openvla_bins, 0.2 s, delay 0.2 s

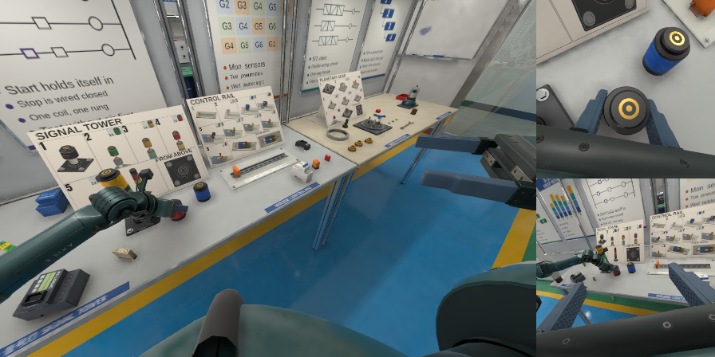R 239 -31 265, -86 -21 47, 50 -53 69, 110. L -304 96 593, 14 20 97, 98 12 -17, 49. Base. Camera 489, 0 -77 -64

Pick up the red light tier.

128 128 128 128 128 128 255 123 102 102 128 121 122 90 128 128 128
